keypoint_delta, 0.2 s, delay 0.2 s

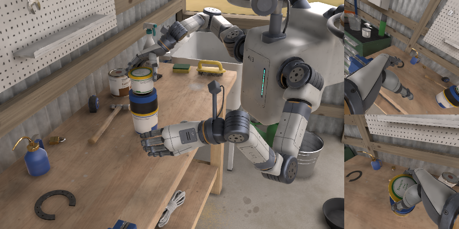R -136 562 1241, -21 83 -52, -94 -3 33, 96, tips 14 -4 125, 21 112 120, 3 107 124, -13 108 120, -28 105 102. L -40 522 782, -39 51 76, 90 3 44, 96, tips 15 12 123, 21 -106 124, 4 -106 125, -13 -107 122, -28 -104 102. Camera 817, -2 51 86, 100 4 0

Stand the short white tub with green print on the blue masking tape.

R501506500488500504511500495t502532502i498480505m501488502r502494502l500499500 L500500500
